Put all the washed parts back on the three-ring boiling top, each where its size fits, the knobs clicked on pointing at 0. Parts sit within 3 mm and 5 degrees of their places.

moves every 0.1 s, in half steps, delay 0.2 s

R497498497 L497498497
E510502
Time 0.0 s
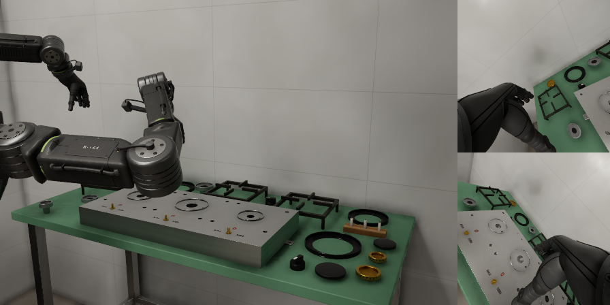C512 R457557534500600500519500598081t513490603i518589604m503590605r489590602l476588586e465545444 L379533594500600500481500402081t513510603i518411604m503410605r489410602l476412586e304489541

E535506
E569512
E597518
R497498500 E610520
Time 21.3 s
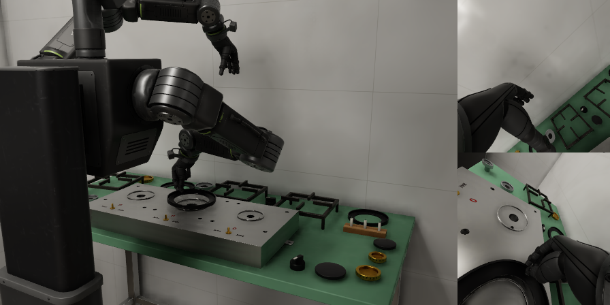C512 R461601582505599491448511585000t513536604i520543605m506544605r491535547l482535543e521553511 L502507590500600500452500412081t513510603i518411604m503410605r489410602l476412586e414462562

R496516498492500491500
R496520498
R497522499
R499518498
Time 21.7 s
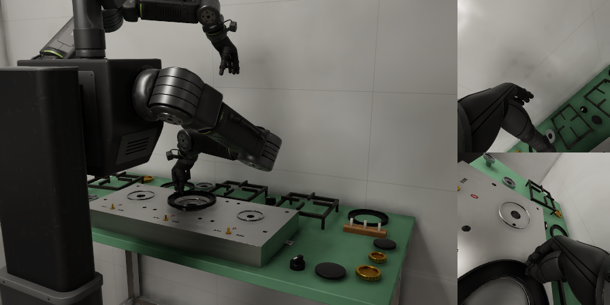C512 R461603582509599488449515585000t513536604i520543605m506544605r491535547l482535543e520553512 L502507590500600500452500412081t513510603i518411604m503410605r489410602l476412586e414462562

hold
hold
hold
Rt503530482i496486493m498486492r500501500
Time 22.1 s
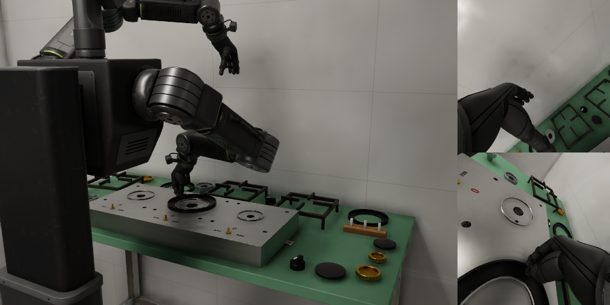C512 R461606582511599487449517584000t513536604i520543605m506544605r491535547l482535543e519554513 L502507590500600500452500412081t513510603i518411604m503410605r489410602l476412586e414462562

R499498498t501511496i498495498m499495498
Rt500499500i501500500m500501500r500499500
Ri501501500r500499500
Rt500499500i501502500m500502500
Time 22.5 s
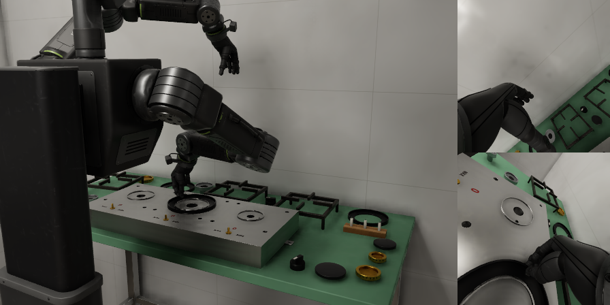C512 R461606582511599487449517584000t513535604i519544605m506544605r491536547l482535543e519554513 L502507590500600500452500412081t513510603i518411604m503410605r489410602l476412586e414463562

Rt500499500i500503500m500503500
Rt500495499i500506500m500506500r500500501l500499501
Rt500491499i500508500m500508500
Rt500493500r500499505l500498504
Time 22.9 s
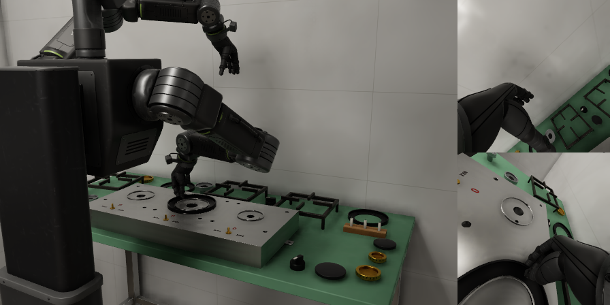C512 R461606582511599487449517584001t513532605i521546605m505546605r491535547l482535543e519554513 L502507590500600500452500412081t513510603i518411604m503410605r489410602l476412586e414463562

Rr500499504l500499503
Rl500500504
Rr500500502l501500503
Rl501499503
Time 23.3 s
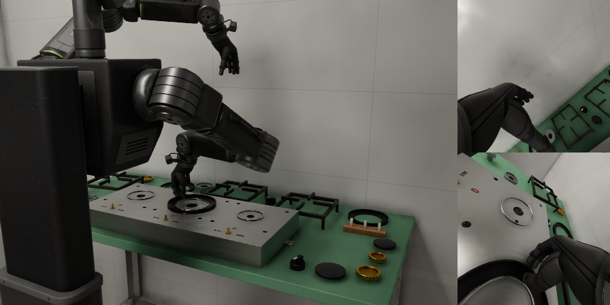C512 R461606582511599487449517584017t513525604i520553605m505554605r492534551l482533546e519554513 L502507590500600500452500412081t513510603i518411604m503410605r489410602l476412586e414463562

R501500497i499500500r500500502
Rr500500502l500500501
Rl500500501
hold
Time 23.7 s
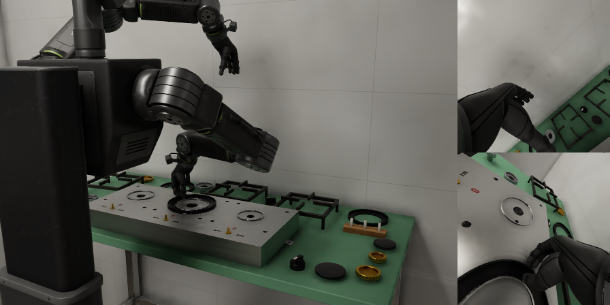C512 R461606582511599487449517584017t513524604i520554605m505554605r492534554l482533549e519554513 L502507590500600500452500412081t513510603i518411604m503410605r489410602l476412586e414463562

Rr500500501
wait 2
R499480498
R499464498
R499452498
R499454498
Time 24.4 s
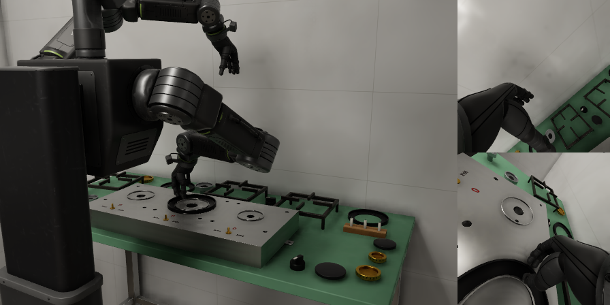C512 R462605582511599487449517584017t513524604i520554605m505554605r492534555l482533550e519554512 L502507590500600500452500412081t513510603i518411604m503410605r489410602l476412586e414463562

R497466499
hold
hold
hold
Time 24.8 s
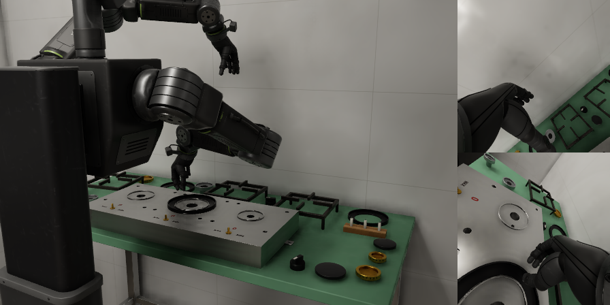C512 R462599581511599487449517584017t513524604i520554605m505554605r492534555l482533550e520551513 L502507590500600500452500412081t513510603i518411604m503410605r489410602l476412586e414463562

hold
B501501500
B507505500
B518512500
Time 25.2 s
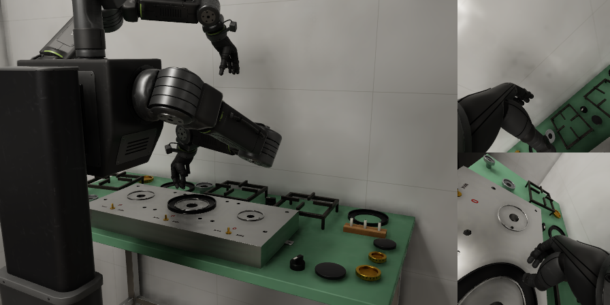C512 R461598582511599487449517584017t513524604i520554605m505554605r492534555l482533550e520551514 L502507590500600500452500412081t513510603i518411604m503410605r489410602l476412586e414463562

B530521501
B539527501
B542529501
B540527500
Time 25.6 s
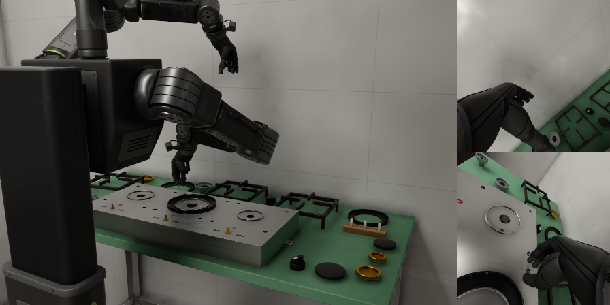C512 R461597589511599487449516584017t513524604i520554605m505554605r492534555l482533550e519551522 L501506597499600501452500412081t513510603i518411604m503410605r489410602l476412586e413463570

B533523500
B522515500
B509506501
hold
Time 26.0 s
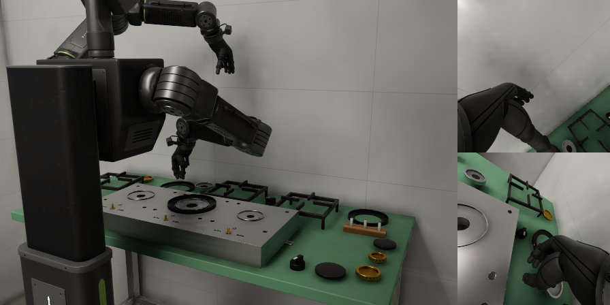C512 R458598613511598486449517584017t513524604i520554605m505554605r492534555l482533550e517551542 L498507622500600499452499412081t513510603i518411604m503410605r489410602l476412586e411462590

hold
hold
R500502504
hold
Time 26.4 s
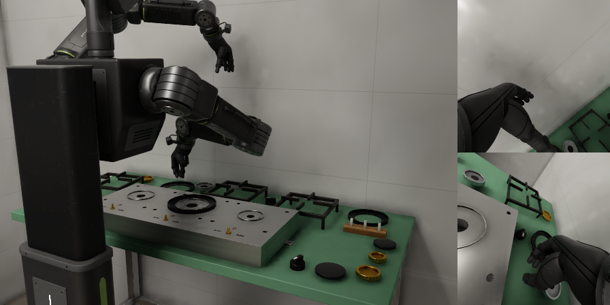C512 R458597612511599487449517584017t513524604i520554605m505554605r492534555l482533550e517551545 L498506620500600500452500412081t513510603i518411604m503410605r489410602l476412586e410462593

hold
hold
hold
hold
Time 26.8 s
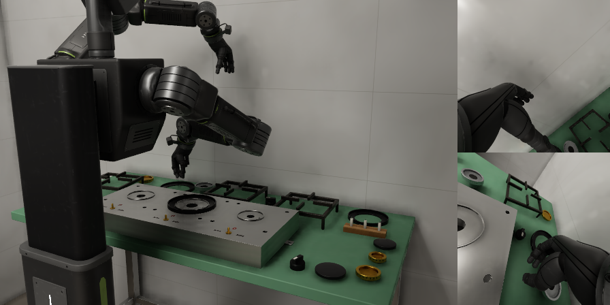C512 R458598614511599486449517584017t513524604i520554605m505554605r492534555l482533550e517551545 L498507622500600500452499412081t513510603i518411604m503410605r489410602l476412586e411463593

hold
hold
hold
Li501500500r500507501l500501501
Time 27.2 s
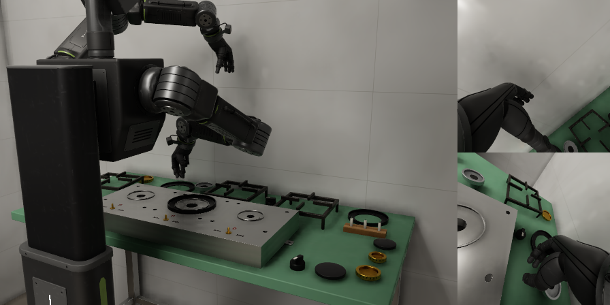C512 R458598613511599487449517584017t513524604i520554605m505554605r492534555l482533550e517551545 L498507622500600500452500412081t513510603i518411604m503410605r489410602l476412586e411463593

Lm501500500r500532497l501517506
Li502500500m502500500r501553476l505544499
Lr502547460l506553476
Lr501524458l504536460
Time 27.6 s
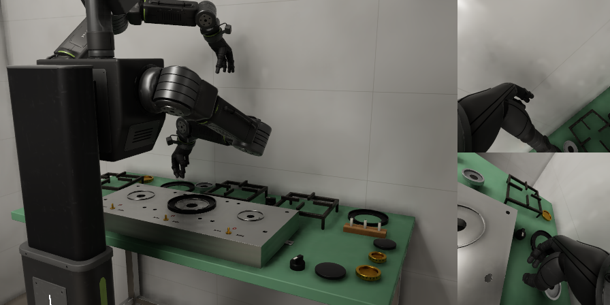C512 R458598613511599487449517584017t513524604i520554605m505554605r492534555l482533550e517551545 L498507622500600500452500412081t513510603i519411604m504410605r489430602l477422590e411462593

Ll501513466
Lr500500493l500499485
Lr501500498l500500496
R509498492i500501500m500501500 L494510501500502500500t500495501i500508501m500506500r501500498l501500498
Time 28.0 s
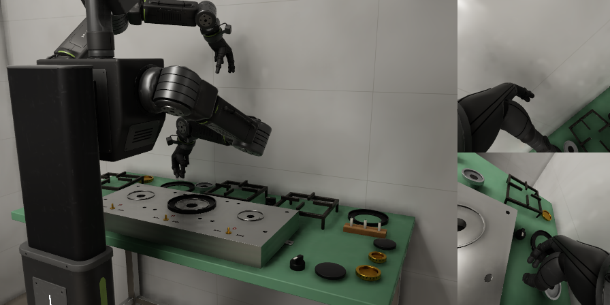C512 R458598613511599487449517584017t513524604i520554605m505554605r492534555l482533550e517551545 L498507622500600500452500412081t513511603i520411604m505410605r491466558l482468553e411463593

R528500484502504499500 L489528509500508500500t500489501i500514501m500511500
R554502469503506501500 L480556518500514500500t500489501i500514501m500512500
R583502455503510501500 L472584528500520500500t500487500i500511500m500512500
R606504444503512501500 L465610536500526500500t500488500i500511500m500512500e458550568
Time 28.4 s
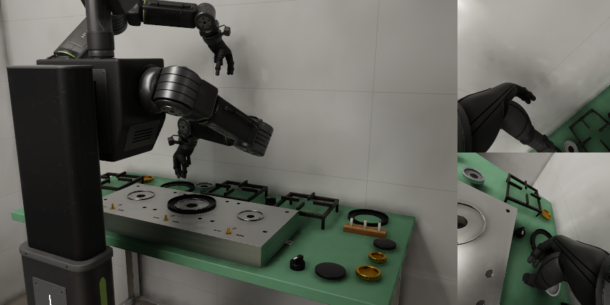C512 R460598612511599487449517585018t513524604i520555605m505555605r492534555l482533550e518551544 L497509623500600500450500413071t513503604i520422606m505418605r492466556l482467551e410463594

R620504436504514500500 L459626542500530500500t500488500i500511500m500512500e453564575
R629504431504514500500 L457634545500532500500t500487500i500511500m500512500e454570572
R630504430504514500500 L455636546500534500500t500489500m500512500e456572564
R632504429503516501500 L456638544500534500500t500491500i500506500m500505500e461574557
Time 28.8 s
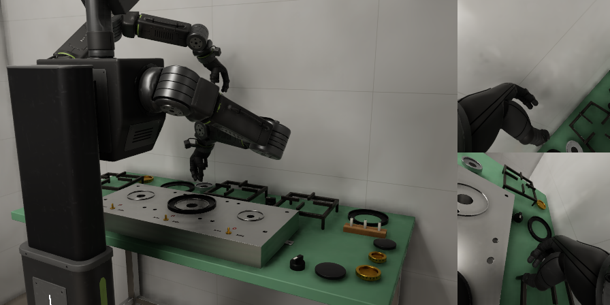C512 R477598604509599489455514588018t513524604i520555605m505555605r492534555l482533550e529550532 L492526629499600500439500421043t513489605i520435606m505433605r492466556l482467550e404469603

R634504428503516501500 L454638545500534500500t500497500i500504500m500505500e464578553
R634504428504516502500 L455638546499534498500t500497500e467580547
R634504428505516501500 L455638546499534498500t501490497i500506498m500507498r500500499l500500499
R634504428505514501500 L455638546499532498500t500498500i500501500m500501500r499500500
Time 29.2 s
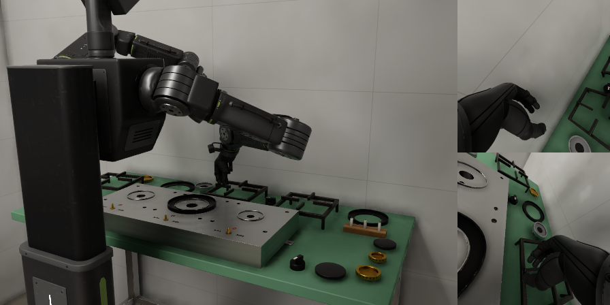C512 R496599595508599490462512592018t513524604i520555605m505555605r492534555l482533550e539546513 L486546635499600500427500432026t513480605i520442606m505441605r492466556l482467550e396480613

R634504428504514500500 L455638546500532500500e469612538
R634504428504516500500 L455638546502532499500e472614532
R632504429503516501500 L453640547502532499500i500499500
R633504431504516502500 L453640547502532499500
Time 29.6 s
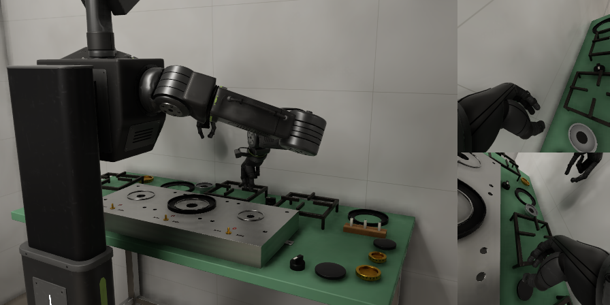C512 R520600583506600493470509595018t513524604i520555605m505555605r492534555l482533550e544540495 L479570644500600499414499449020t513477604i520444605m505444605r491466555l482467550e391494619

R633504431504516502500 L453638547500534500500
R635504430505516501500 L457632545502532499500
R634504428504516500500 L459624544502530499500
R634502428504516500500 L464606537502526499500
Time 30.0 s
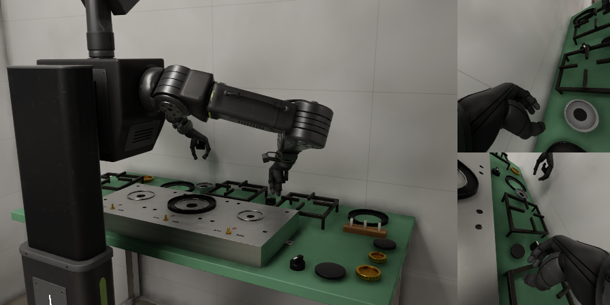C512 R542601572504600494478506597018t513524604i520555605m505555605r492534555l482533550e545533483 L472593651499600499406499465022t513478605i520444605m505443605r491466555l482467550e387513622

R634502428504516500500 L469582527502520499500
R634504428505514501500 L478556517502514499500
R632504429505514501500
R627504432505514501500
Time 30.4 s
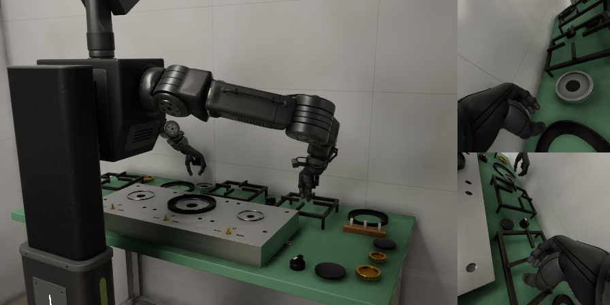C512 R564602561502600497487504599018t513524604i520555605m505555605r492534555l482533550e544529476 L467609657500600499402500478022t513478605i520444605m505443605r491466555l482467550e386531621

R618502437504514502500e504510519 L497502499
R598502446503512501500e503512521
R576500459
R549498472502506499500
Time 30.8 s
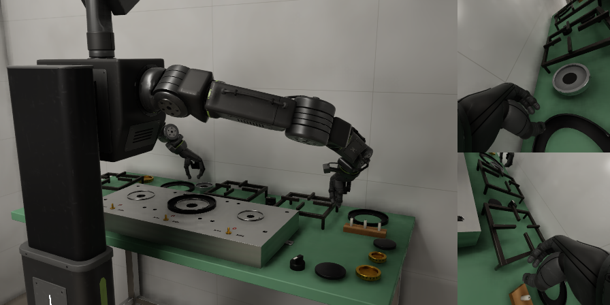C512 R584603551500600499494501600018t513524604i520555605m505555605r492534555l482533550e544530476 L466612658500600500402500481022t513478605i520444605m505443605r491466555l482467550e386535619

R525498483
hold
hold
hold
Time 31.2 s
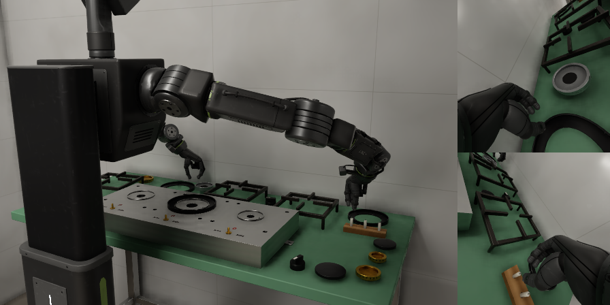C512 R592603547500600500497500600018t513524604i520555605m505555605r492534555l482533550e544531478 L466612658500600500402500481022t513478605i520444605m505443605r491466555l482467550e386535619

hold
hold
hold
L496496498
R496496500
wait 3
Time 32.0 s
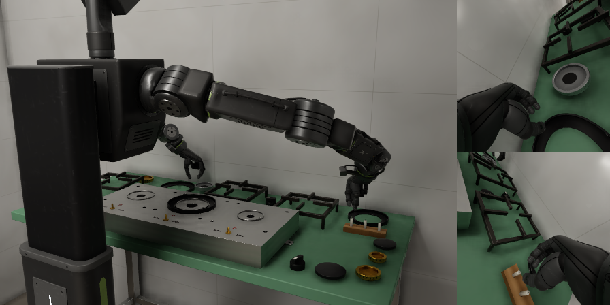C512 R593603547500600500498500600018t513524604i520555605m505555605r492534555l482533550e544531478 L466612658500600500402500481022t513478605i520444605m505443605r491466555l482467550e386535620

R497498499 L497510499
L497522499
L499534498
L497538499t500497500i500503500m500503500
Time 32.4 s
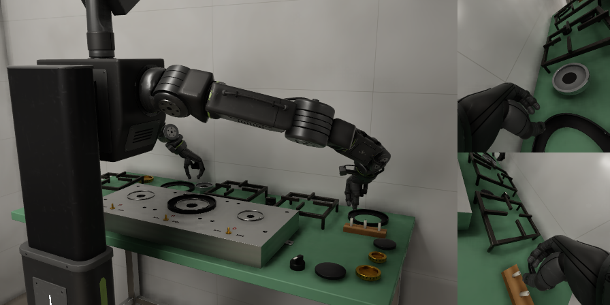C512 R593603547500600500498500600018t513524604i520555605m505555605r492534555l482533550e544531478 L466612658500600500402500481022t513478605i520444605m505443605r491466555l482467550e386535620

L497538499t500494500i500505500m500505500
R497498499 L496534498i500505500m500505500
L496524498t500495500i500505500m500505500
Lt500495500i500505500m500505500
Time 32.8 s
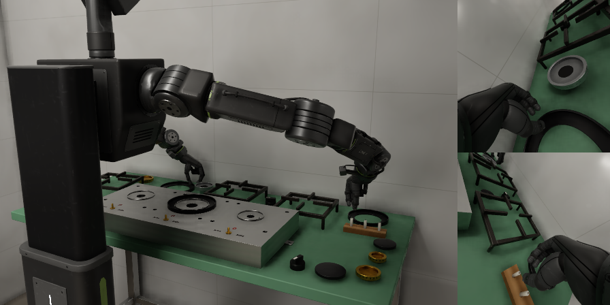C512 R593603547500600500498500600018t513524604i520555605m505555605r492534555l482533550e544531478 L466618658500600500402500481015t513474605i520447605m505447605r491466555l482467550e388540618

Lt500495500i500505500m500505500
Lt500495500i500506500m500506500
Lt500494500i500506500m500506500
Lt500496499i500503499m500502499
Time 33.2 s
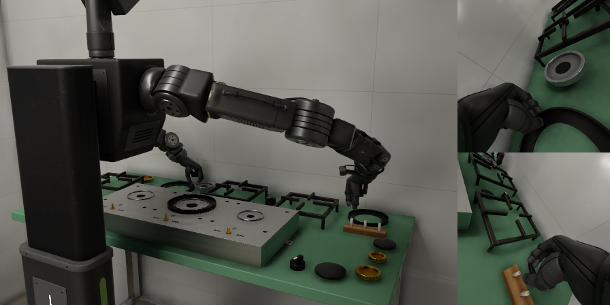C512 R593603547500600500498500600018t513524604i520555605m505555605r492534555l482533550e544531478 L466620658500600500402500481004t513470605i520453606m505452606r491466555l482467550e389542617

Lt502484493i498508496m499507496r500500499
Lt504470483i496515492m499513491r500500497l500500498
Lt506462473i495520488m498518487l501500498
Lt506465475
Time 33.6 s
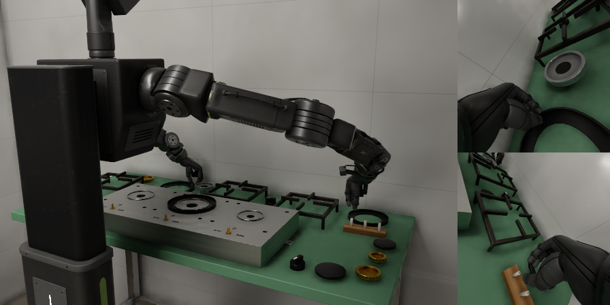C512 R593603547500600500498500600018t513524604i520555605m505555605r492534555l482533550e544531479 L466620658500600500402500481000t513466605i520455606m505456605r491466555l482467550e390542617

Lt506465475i496521488m499518488r500500498l501499498
Lt505465476i496521489r500500498l500500498
L499496498r500500498
L497478499i495520489r500500498l500500498e500482507
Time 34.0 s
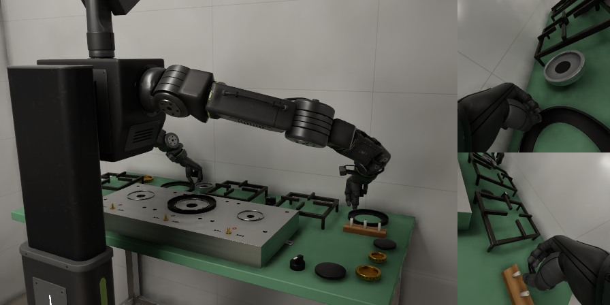C512 R593603547500600500498500600018t513524604i520555605m505555605r492534555l482533550e544531478 L466621658500600500402500481000t513464603i520455605m505456604r491466552l483467547e389542617

L498456497500502500500e489464513
L494426485500508500500r500499498l500499498e473442522
L487406468499516503500
L475402436499522503500
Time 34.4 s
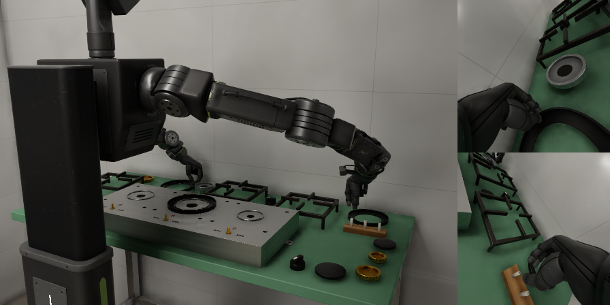C512 R593603547500600500498500600018t513524604i520555605m505555605r492534555l482533550e544531478 L466618658500600500402500481000t513464603i520456605m505456604r492467550l482467545e389540618

L464412405500524504500m498517489r500499498l500499499
L456436378500526504500e432424514
L451458362500526504500e442434508
L448478352498528504500e451448503
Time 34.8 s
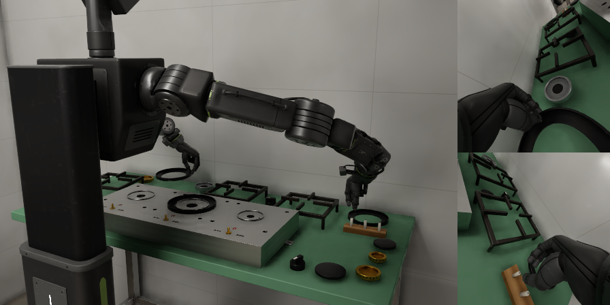C512 R593603547500600500498500600018t513524604i520555605m505555605r492534555l482533550e544531479 L463603648499600501400499492000t513464603i520456605m505456604r492465548l482466543e380528621

L447492351498528504500
L446498349498528504500
L446502349498528504500
L446502349499528505500
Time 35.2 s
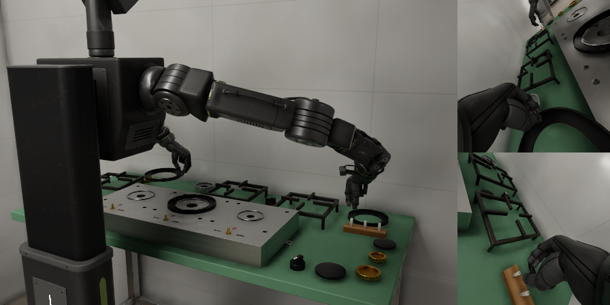C512 R593603547500600500498500600018t513524604i520555605m505555605r492534555l482533550e544531479 L456600626497600502400497507000t513464603i520456605m505456604r492465547l482465543e370518622

L447504351499528505500
L450502360499526505500e482518497
L455502373498524504500e489520497
L465502398499518503500e499518498
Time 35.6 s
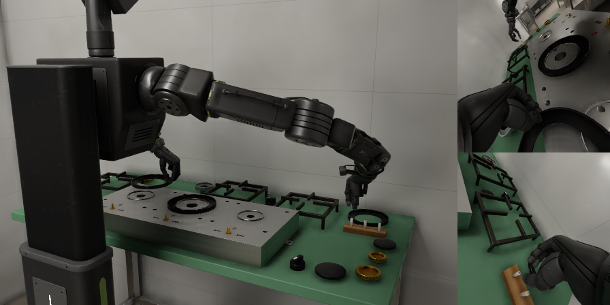C512 R593603547500600500498500600018t513524604i520555605m505555605r492534555l482533550e544531479 L448600602495600502402494521000t513464603i520456605m505456604r492465547l482465543e365519621

L473500425498514501500e501516497
L483500454
hold
L494500490
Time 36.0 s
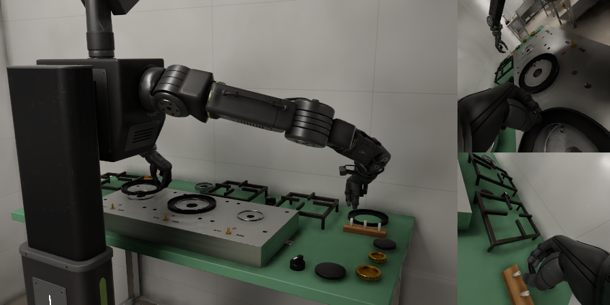C512 R593603547500600500498500600018t513524604i520555605m505555605r492534555l482533550e544531479 L443601587494600502405493531000t513464603i520456605m505456604r492465547l482465543e363522621

hold
hold
hold
L497498499501500502500
hold
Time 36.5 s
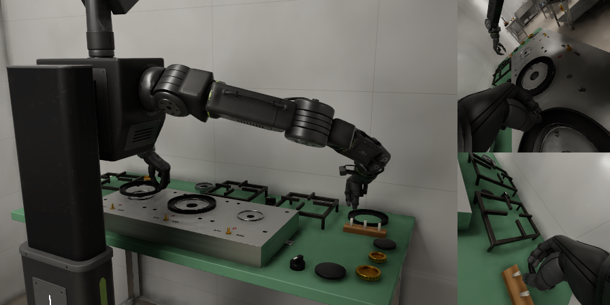C512 R593603547500600500498500600018t513524604i520555605m505555605r492534555l482533550e544531479 L442601585494600502405494532000t513464603i520456605m505456604r492465547l482465543e362523620

L499502498t504465476r500499500
L498508497
L498516497
L498520497
L498522497
